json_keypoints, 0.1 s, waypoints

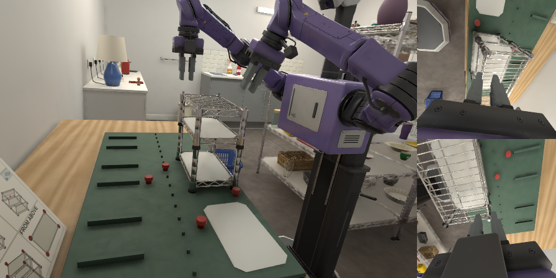R 590 -47 331, -2 0 -100, 100 -1 -2, 21. L 442 130 332, 28 -21 -93, 96 0 29, 20. Base. Camera 771 807 407, -30 -90 -32, -95 28 10
{"right": {"points": [592.1, -47.1, 450.9, 569.9, -47.2, 331.3, 610.4, -47.4, 330.6]}, "left": {"points": [407.8, 155.1, 443.8, 461.1, 129.6, 337.5, 422.8, 129.8, 325.7]}, "base": [0.0, 0.0, 0.000]}

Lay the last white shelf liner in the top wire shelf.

{"right": {"points": [592.2, -47.1, 453.8, 569.9, -47.4, 334.1, 610.5, -47.6, 333.4]}, "left": {"points": [407.8, 154.3, 446.4, 461.7, 128.3, 340.5, 423.4, 128.5, 328.5]}}
